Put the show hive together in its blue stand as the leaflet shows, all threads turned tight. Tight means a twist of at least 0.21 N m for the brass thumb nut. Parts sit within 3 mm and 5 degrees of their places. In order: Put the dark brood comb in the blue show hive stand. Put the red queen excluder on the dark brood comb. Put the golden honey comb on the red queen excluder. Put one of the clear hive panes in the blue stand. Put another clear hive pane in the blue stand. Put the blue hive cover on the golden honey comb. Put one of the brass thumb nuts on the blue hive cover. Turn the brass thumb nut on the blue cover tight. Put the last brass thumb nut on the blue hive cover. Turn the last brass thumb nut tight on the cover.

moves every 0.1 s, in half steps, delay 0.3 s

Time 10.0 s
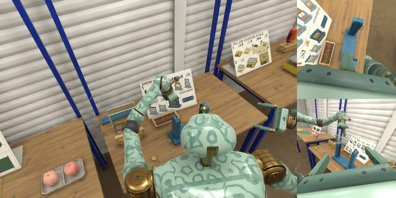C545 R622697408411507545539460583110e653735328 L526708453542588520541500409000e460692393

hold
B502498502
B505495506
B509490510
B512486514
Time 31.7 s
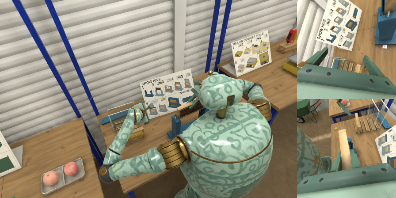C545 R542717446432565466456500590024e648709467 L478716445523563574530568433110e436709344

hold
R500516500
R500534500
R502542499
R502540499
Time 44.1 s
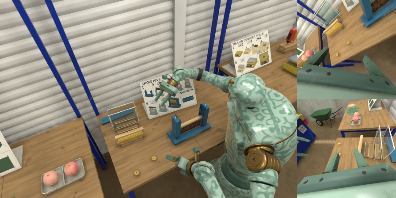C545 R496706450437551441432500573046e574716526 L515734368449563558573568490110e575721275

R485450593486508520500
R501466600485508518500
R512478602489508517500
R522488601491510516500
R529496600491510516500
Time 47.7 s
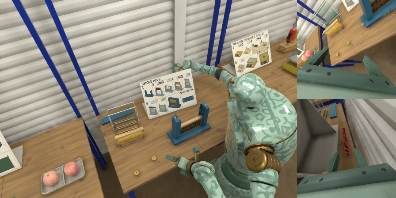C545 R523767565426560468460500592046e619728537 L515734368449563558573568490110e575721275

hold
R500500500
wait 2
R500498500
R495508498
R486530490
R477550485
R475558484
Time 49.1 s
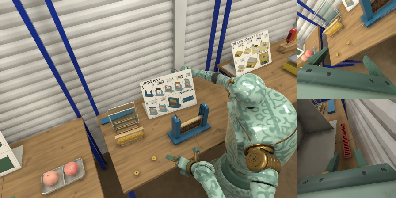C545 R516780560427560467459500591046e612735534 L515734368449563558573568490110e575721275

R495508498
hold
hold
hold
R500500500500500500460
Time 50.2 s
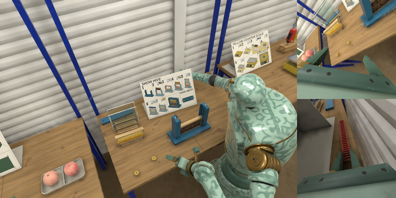C545 R513786559427560468459500591023e607738531 L515734368449563558573568490110e575721275

R514458503
R510468503
R505484502
hold
hold
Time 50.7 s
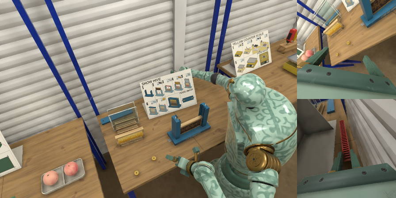C545 R515779560427560468460500592023e612735534 L515734368449563558573568490110e575721275

hold
hold
R527496509500502500500e522502501
R554494520500504500500
R579492528500508500500
R591492532498510501500
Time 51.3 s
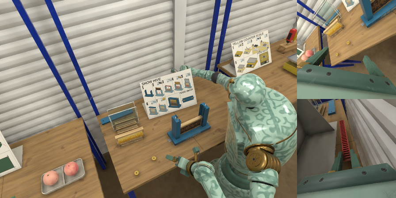C545 R516777560427560468460500591023e612734534 L515735368449563558573568490110e575721275

R597494532498510501500
R600496527500512500500e582504485
R602496522500516500500
R605498519498518501500
R606500514498518501500
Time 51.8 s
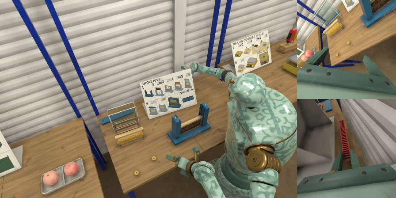C545 R543775570424560476470500595023e635732533 L515735368449563559573568490110e575721275

R608502509500520500500
R608502503500522500500
R608504498498524501500
R606506499498524501500
R602508499498524501500
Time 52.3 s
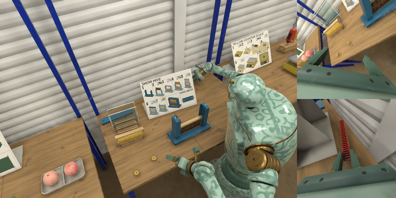C545 R572775574421560491489499599023e659735522 L515734368449563558573568490110e575721275

R587518498498520501500
R565530497500516500500
R536536499
R515536499500504500500e493522488
R504522499
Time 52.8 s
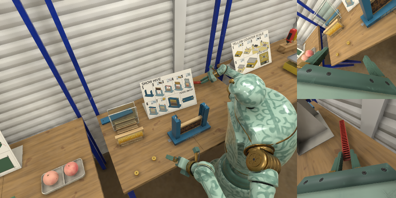C545 R596778573420560506508500600023e672736508 L515734368449563558573568490110e575721275

R500508500500500500500
R500500500
hold
hold
R500504500
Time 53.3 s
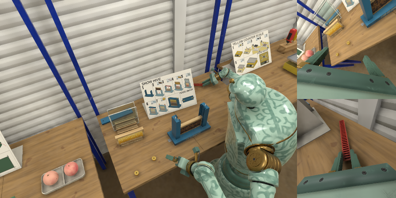C545 R599784573420560509511500599023e672740504 L515735368449563558573568490110e575721275

R500508500
R500508500
R502508499
R502510499
R500500500
hold
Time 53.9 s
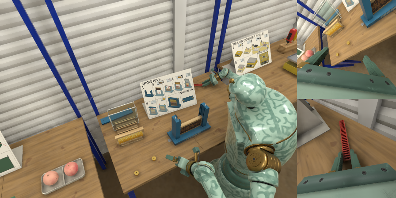C545 R599785573420560508510500599023e672740504 L515734368449563558573568490110e575721275

hold
hold
hold
hold
R500500500500500500523
hold
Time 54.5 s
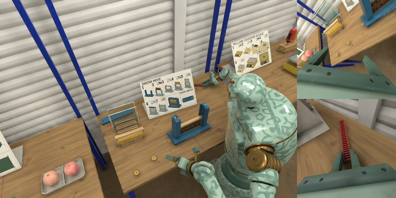C545 R599785573420560509510500599023e672740504 L515734368449563558573568490110e575721275

hold
hold
R496496500499500498500
R481488501498500490500
R463484503499500479500
R446488505498500471500
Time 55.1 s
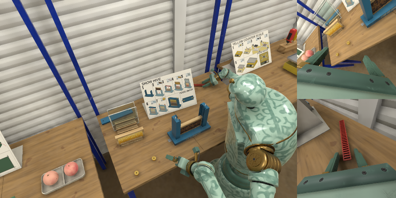C545 R599785573420560509510500599046e672740505 L515734368449563558573568490110e575721275

R438494506496500467500
R436496507496500465500
R438500506496500465500
R446504505497500469500
R458508503498500477500
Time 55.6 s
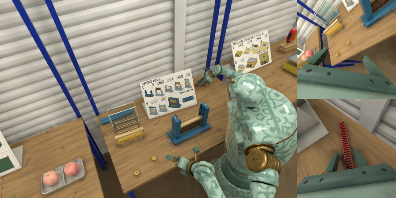C545 R586783575437577507510500599046e666728520 L515734368449563558573568490110e575721275

R471514502498500484500
R482514502500500489500
R492508501
hold
hold
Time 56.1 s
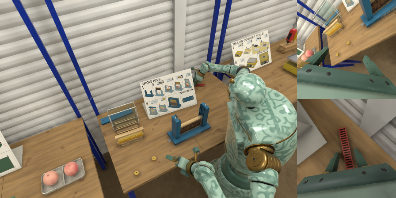C545 R574785576455589504510500599046e655721530 L515734368449563558573568490110e575721275

hold
R502500499500500500460
R502500499500500500460
R500498500500500500466
hold
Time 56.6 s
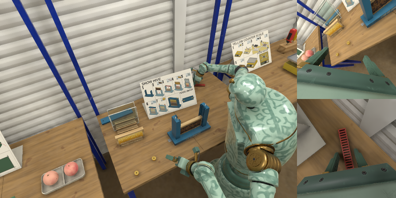C545 R573786576457590505510500599046e653721531 L515734368449563558573568490110e575721275

R500492500
R502474499
R499454492500502504500
R492436477502506512500
R486432462503512520500
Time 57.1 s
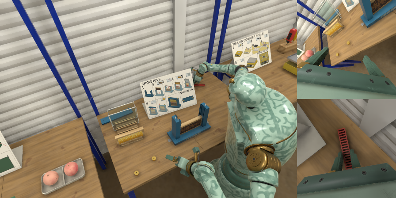C545 R573785576457590505510500599023e653720531 L515734368449563558573568490110e575721275

R481444447506516528500
R475458439506518534500e546556445
R477466443506518534500
R480474452505514530500
R484480461504510522500
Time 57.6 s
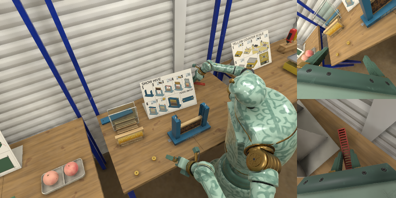C545 R570769567443581514521498598023e662722525 L515734368449563558573568490110e575721275

R490486472504508516500
R494494485
R499498496
hold
hold
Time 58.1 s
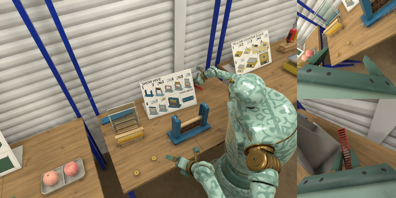C545 R565763556429566524532500595023e669735513 L515734368449563558573568490110e575721275

hold
hold
R503500501
R503502501
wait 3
L502496499
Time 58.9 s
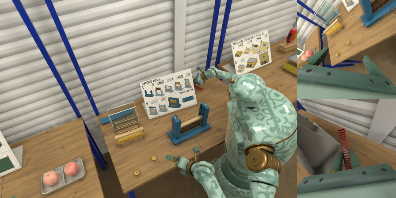C545 R565764556429566524532500595023e669735513 L515734368449563558573568490110e575721275

R500500500e500496500 L502488499e502490499
Re499490498 L502480499e503480501
Re501486497 L502472499e505474502
Re501484497 L503468501e505470502
Re500482496 L501466502e505466502
Re500480496 L500462500e506464504
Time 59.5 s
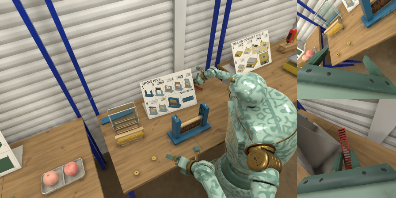C545 R565764556429566524532500595023e669734513 L515732368449563558573568490110e576719275

Re499480496 L500462500e507464502
R503500501e499482496 L500466500e505466502
Re499482496 L500468500e505468502
R500498500e499484496 L500472500e505472502
Re499488498 L500478500e503478501
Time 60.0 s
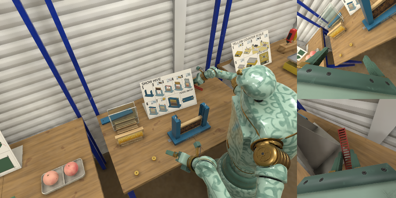C545 R565764556429566524532500595023e669729512 L515722368449563559573568490110e577709276

R502498499 L500488500e502486499
hold
hold
hold
hold
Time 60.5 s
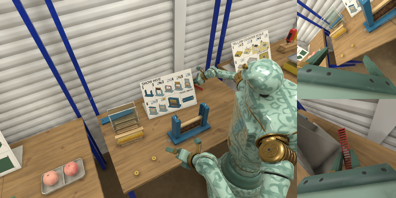C545 R565764556429566524531500595023e668726511 L515716368449563558573568490110e578703277

B500501498
B501505493
B503510486
B504516478
B505521471
B507526463
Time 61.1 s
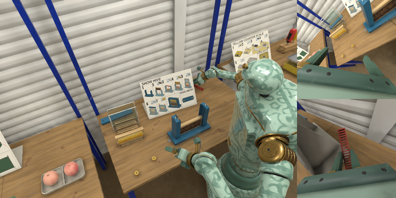C545 R568764555429566525534500594023e670726508 L513716369451563559573568488110e574703276

B508531456
B510535450
B511539444
B512543439
B514547434
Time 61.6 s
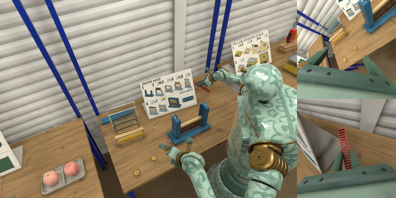C545 R583764550433566534545500589023e677726493 L505716373459563565571568479110e557703273

B515550429
R498498501500502500500 L497500499 B516552425
B517554422
R500500500 B517556420
B517557419
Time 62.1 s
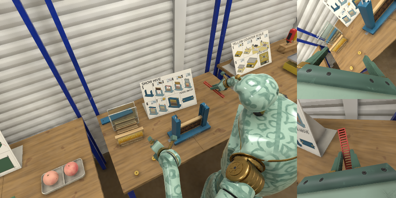C545 R610764536444566550566500575023e687726459 L490716383476563574563568462110e517703273

B518557417
B518558417
B518558418
B517556419
B517555421
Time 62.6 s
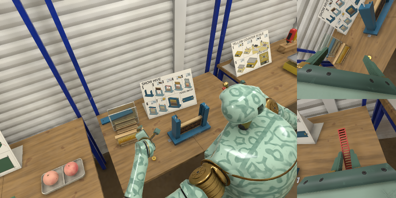C545 R638764510462566565586500550023e687726413 L477716401500563577549568445110e469703288

B516554424
B515551427
B515548430
B514545435
B512542441
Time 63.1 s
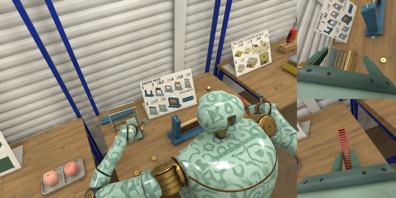C545 R655764477483566573597500523023e673726369 L469716421523563574530568433110e428703316

B510538447
B509534452
B508529459
B507524466
B505519473
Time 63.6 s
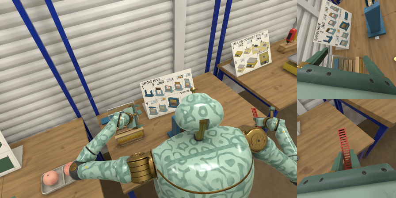C545 R661763449500566575600500500023e654726339 L468716437539563567514568428110e403703346

B503514480
B502508488
hold
hold
hold
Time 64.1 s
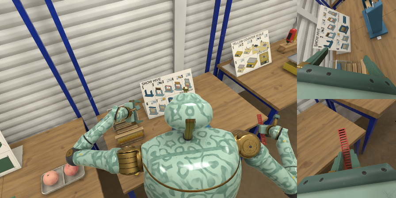C545 R662763436509566575599500489023e640726326 L468716445546563562506568427110e392703364

hold
hold
hold
R497498503
R484486519500498500500
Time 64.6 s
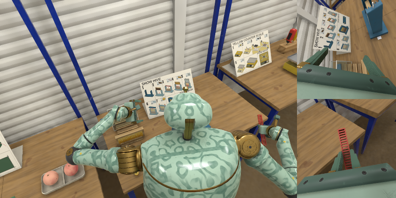C545 R663764436509566575599500488023e640726326 L468716445546563562506568427110e392703364

R467474538500496500500
R454464555498494501500
R446456567498494501500
R442452573497494499500
R440452573499494498500
R439452572500492500500
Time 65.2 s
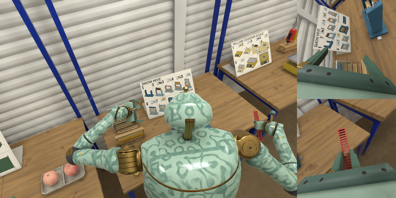C545 R656759444507566574600500491023e643726332 L468716445546563562506568427110e392703364

R441452571500492500500
R441452571498494501500
R441452571499494503500
R442452573501492502500e504474590
R444452572500492500500e492484593
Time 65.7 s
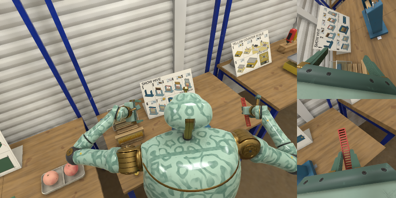C545 R638745466502567574600499498023e653719359 L469716445546563562506568427110e392703364

R441452571500492500500e479492593
R436452569498490501500e468498591
R429452562498484501500
R420454555497476499500
R408456540497466497500
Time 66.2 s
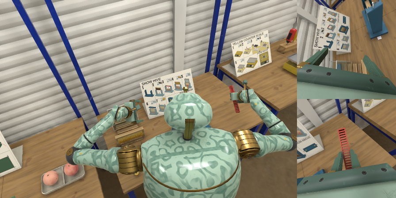C545 R623734484498568573600499503023e652714380 L469716446546563562506568427110e392703364

R400458524495456493500
R394464503495446491500
R393472482495438491500
R398480461492434490500
R405488446491432488500e484486527
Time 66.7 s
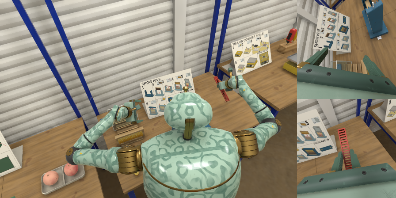C545 R601722497482571568596496529023e642711401 L469716446546563562506568427110e392702364

R411494433491430488500
R417498424491430488500
R421500418491430488500
R424502415491430488500
R428504414491432488500
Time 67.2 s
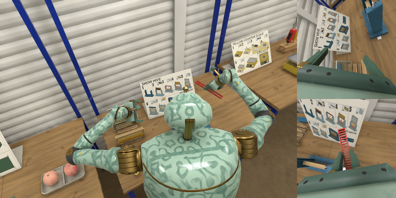C545 R575717486457579544562491578023e637706410 L469716445546563562506568427110e392703364

R430504415491432488500
R430502415491430488500
R433502418491434488500
R445514431492444490500
R457526448493456494500
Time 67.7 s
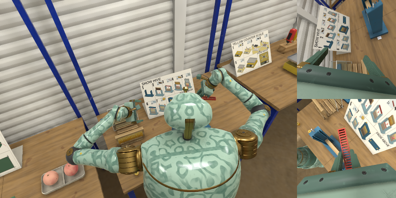C545 R554718462452587503496494600023e630699418 L469716446546563562506568427110e392703364

R476534469495476498500e477518508
R491532488497490499500
R499520496
hold
hold
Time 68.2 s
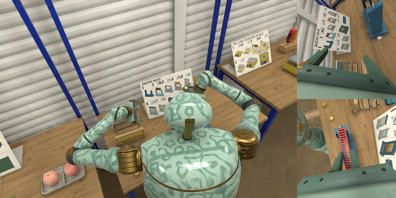C545 R543723448461590482458500591023e623699423 L468716446546563562506568427110e392703364

hold
R499502498501500502500
R499504496
R498506494501500502500
R499508496501498502500
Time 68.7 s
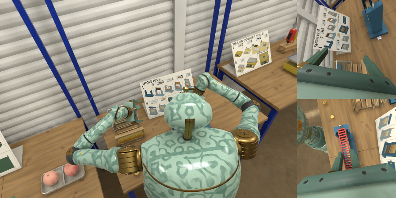C545 R543726448461590481457501590023e623700423 L468716445546563562506568427110e392703364

R499508498
R499508498
R499510498
R500510500
R502510499
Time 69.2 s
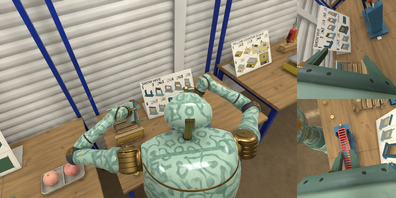C545 R542728447460590481456500590023e623702422 L468716445546563562506568427110e392703364

R502508499
R500508500
R500508500
R499510498
R499510498
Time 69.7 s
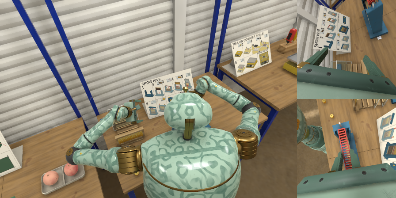C545 R542731447460590481456500590023e624703421 L469716445546563562506568427110e392703364

R500506500
R500502500
R500500500500502500500
hold
hold
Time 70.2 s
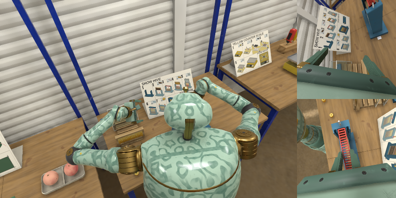C545 R542733447460589480456500590023e624704421 L469716445546563562506568427110e392703364

R500522500
R500544500
R501556502
R501558502
R500558500
R500552500e497530486
R501540502
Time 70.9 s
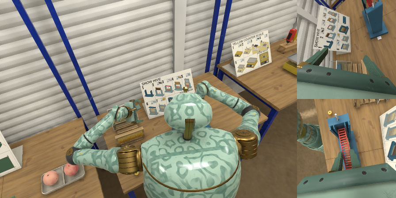C545 R542743447460589480456500590023e624709418 L469716445546563562506568427110e392703364

R501530502
R500524500
R501518502
R501510502
hold
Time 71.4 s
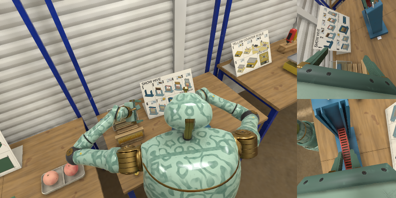C545 R542754447459589480456500590023e623714416 L468716445546563562506568427110e392703364

hold
hold
R500500500500502500517
hold
hold
hold
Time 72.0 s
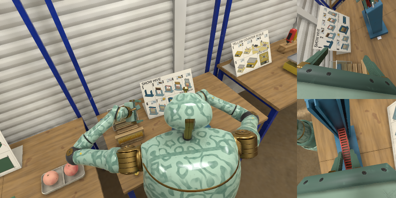C545 R542757447460589480456500590023e623715415 L468716445546563562506568427110e392703364

hold
R502498499
hold
hold
hold
R499470498 L478510515489496498460
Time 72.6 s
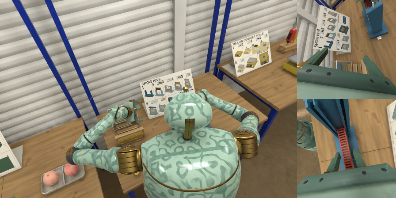C545 R542757447459589481457500590040e623715415 L468716446546563562506568427110e392703364

R499438498 L454522530475490496460
R500414500 L432536534462486495460
R502402499502500499500 L415544523450482493468
R515398501504510499500 L408546494444480493500
R534406505507524495500e525458499 L413546462442480494500
R561432509513540489500e542470480 L431538440451482495500
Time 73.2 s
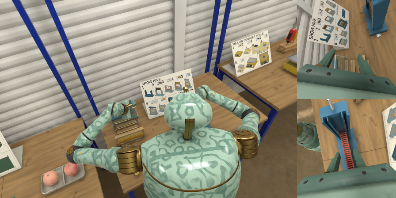C545 R542745447459589481457500590040e624710418 L459721451544572553512554417068e393702366

R581460517518554485500 L448530434460484496500
R591476520520560486500 L465522440471490498500
R594484518522560485500 L477516455480494499500
R594484518522560483500 L488510474489496500500
R594484517520560484500
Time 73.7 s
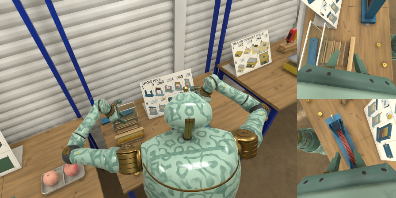C545 R555724450464593502484492598040e633700415 L438732441544587523531509405045e390696362

R587486515518554485500
R574488511515546488500
R558490508511538490500
R543492506510528492500
R523494504507514495500
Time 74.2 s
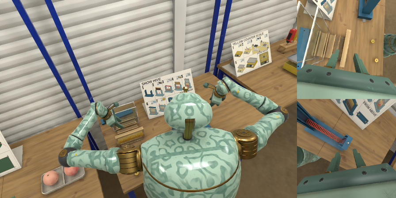C545 R580720455487593535536472589040e647693403 L435734435544588516534500406045e389694358

R509498501501504497500 L499498498
hold
hold
hold
hold
